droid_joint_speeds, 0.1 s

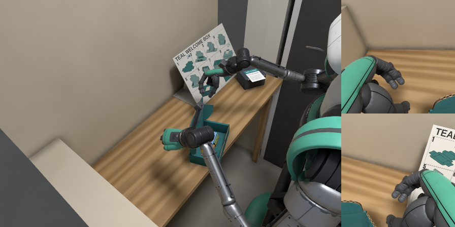R joints 21 31 -19 117 28 -76 55, 513 -142 193, 11 43 -90, 97 -24 1, 30, tips 15 24 124, 24 69 125, 7 70 125, -10 40 66, -22 39 60. L joints 13 29 -18 125 17 -77 62, 490 141 189, 20 -42 -89, -94 -35 -5, 30, tips 15 -25 125, 24 -69 125, 6 -69 125, -10 -40 66, -22 -39 60. Torso joints 330. Base. Camera 108 590 910, 47 -54 -70, -82 -55 -13

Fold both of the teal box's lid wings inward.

[-0.12, -0.17, -0.01, 0.25, -0.38, -0.46, 0.66, 0.68, 0.000, 0.000, 0.000, 0.000, 0.000, 0.000, 0.000, 0.000, 0.000, 0.000, 0.000, 0.000, 0.000, 0.000, 0.000, -0.11, -0.21, 0.02, 0.31, -0.40, -0.60, 0.60, 0.69, 0.000, 0.000, 0.000, 0.000, 0.000, 0.000, 0.000, 0.000, 0.000, 0.000, 0.000, 0.000, 0.000, 0.000, 0.000, 0.000, 0.000, 0.000, 0.00]
